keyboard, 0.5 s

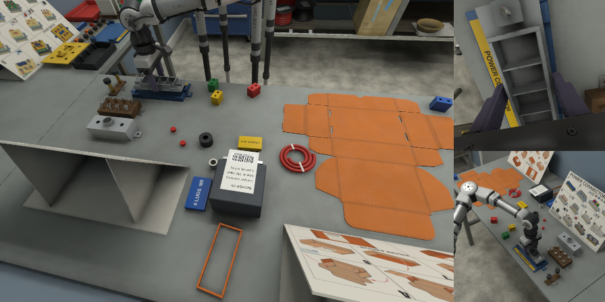R -284 475 671, 0 100 0, -19 0 -98, 58. Base. Camera 524, -6 81 59, 100 7 0

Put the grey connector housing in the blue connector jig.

> a5 f24 w1 x10
